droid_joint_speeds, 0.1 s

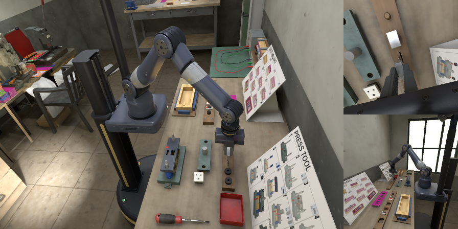R joints 28 51 74 0 55 62, 519 -248 942, 0 0 -100, 100 -1 0, 13. Torso joints 576. Base. Camera 481 -894 1680, -22 75 -62, 98 18 -12

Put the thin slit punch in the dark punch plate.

[0.18, -0.55, 0.57, 0.00, -0.01, -0.18, 1.00, 0.000, 0.000, 0.000, 0.00]
